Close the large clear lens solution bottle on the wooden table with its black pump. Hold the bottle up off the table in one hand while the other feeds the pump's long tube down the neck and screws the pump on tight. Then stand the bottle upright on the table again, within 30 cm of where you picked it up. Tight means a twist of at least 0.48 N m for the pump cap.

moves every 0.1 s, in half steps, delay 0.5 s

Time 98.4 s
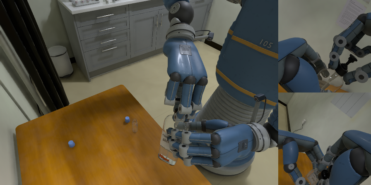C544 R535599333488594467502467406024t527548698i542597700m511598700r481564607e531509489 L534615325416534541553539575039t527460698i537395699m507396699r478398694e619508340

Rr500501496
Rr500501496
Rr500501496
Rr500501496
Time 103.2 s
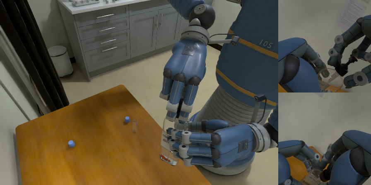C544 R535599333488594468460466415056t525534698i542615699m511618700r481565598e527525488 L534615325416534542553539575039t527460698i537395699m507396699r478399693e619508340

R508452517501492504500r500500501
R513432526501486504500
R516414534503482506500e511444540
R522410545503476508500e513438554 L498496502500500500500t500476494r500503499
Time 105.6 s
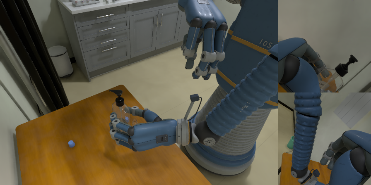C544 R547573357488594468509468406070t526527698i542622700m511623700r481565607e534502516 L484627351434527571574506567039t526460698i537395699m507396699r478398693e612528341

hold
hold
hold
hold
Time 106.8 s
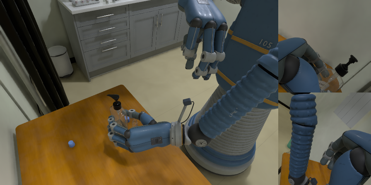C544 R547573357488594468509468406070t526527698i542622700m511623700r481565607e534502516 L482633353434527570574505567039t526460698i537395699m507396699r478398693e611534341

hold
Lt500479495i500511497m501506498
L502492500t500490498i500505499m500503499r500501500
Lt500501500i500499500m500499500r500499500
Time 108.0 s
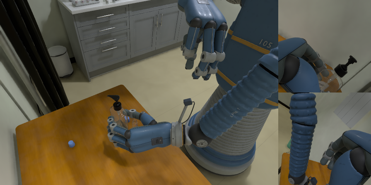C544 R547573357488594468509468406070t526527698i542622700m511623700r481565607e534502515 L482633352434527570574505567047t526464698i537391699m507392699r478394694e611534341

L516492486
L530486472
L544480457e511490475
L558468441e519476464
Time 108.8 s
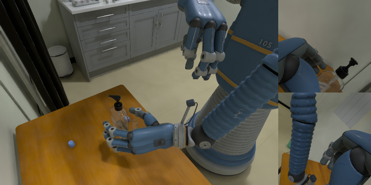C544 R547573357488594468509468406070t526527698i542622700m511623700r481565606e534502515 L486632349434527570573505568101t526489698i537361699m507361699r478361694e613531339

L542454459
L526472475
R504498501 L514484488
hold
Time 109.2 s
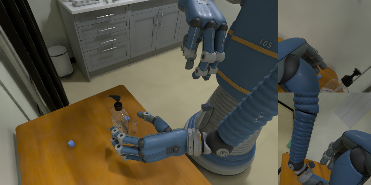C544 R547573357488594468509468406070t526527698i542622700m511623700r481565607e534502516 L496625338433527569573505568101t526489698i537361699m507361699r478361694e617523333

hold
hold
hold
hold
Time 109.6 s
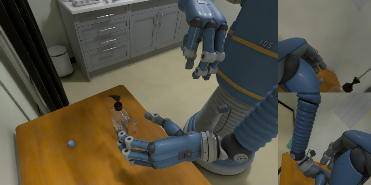C544 R547573357488594468509468406070t526527698i542622700m511623700r481565607e534502516 L501620333434527570574505568101t526489698i537361699m507361699r478361694e620517330

hold
hold
hold
hold
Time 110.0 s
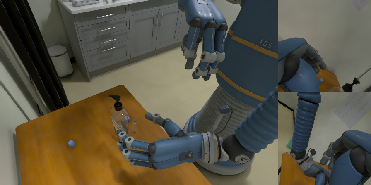C544 R547573357488594468509468406070t526527698i542622700m511623700r481565607e534502516 L501620333434527570574505567101t526489698i537361699m507361699r478361694e620517330

hold
hold
hold
hold
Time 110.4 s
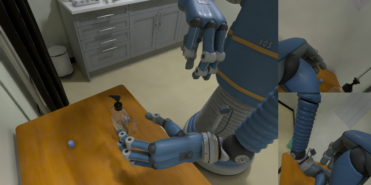C544 R547573357488594468509469406070t526527698i542622700m511623700r481565606e534502516 L501620333434527570574505567101t526489698i537361699m507361699r478361694e620517330

hold
hold
hold
hold
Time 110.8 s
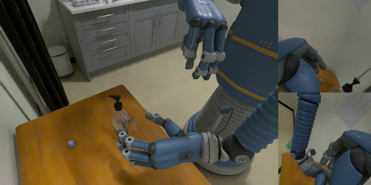C544 R547573357488594468509469406070t526527698i542622700m511623700r481565607e534502516 L501620333434527570574505567101t526489698i537361699m507361699r478361694e620517330

hold
hold
hold
hold
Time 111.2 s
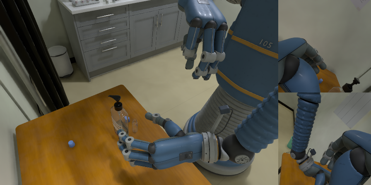C544 R547573357488594468509469406070t526527698i542622700m511623700r481565607e534502516 L501620333434527570574505567101t526489698i537361699m507361699r478361694e620517330

hold
hold
hold
hold
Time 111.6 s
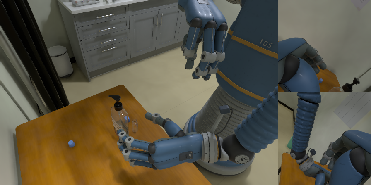C544 R547573357488594468509469406070t526527698i542622700m511623700r481565606e534502516 L501620333434527570574505567101t526489698i537361699m507361699r478361694e620517330

hold
hold
hold
hold
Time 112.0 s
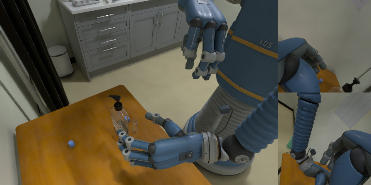C544 R547573357488594468509469406070t526527698i542622700m511623700r481565607e534502516 L501620333434527570574505567101t526489698i537361699m507361699r478361694e620517330

done
